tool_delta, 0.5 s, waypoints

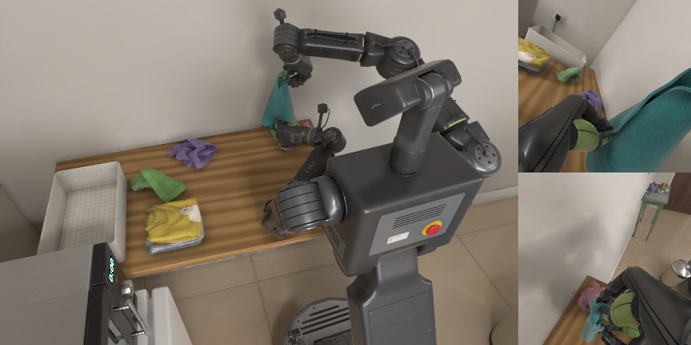R 70 621 1054, -39 82 42, 90 25 36, 0, tips 9 38 125, 21 52 126, 4 54 128, -13 47 122, -28 49 110. L 38 785 1029, -33 25 91, 94 -1 35, 0, tips 14 -40 125, 20 -52 126, 4 -50 126, -13 -47 122, -28 -49 110. Base. Camera 1863, -2 71 71, 100 3 0

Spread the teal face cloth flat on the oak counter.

R505496495500500500499t509524491i499489495m500489495r500500500l500500500 L507498499t504476490i499514495m501507496r500500500l500500500 B500500500
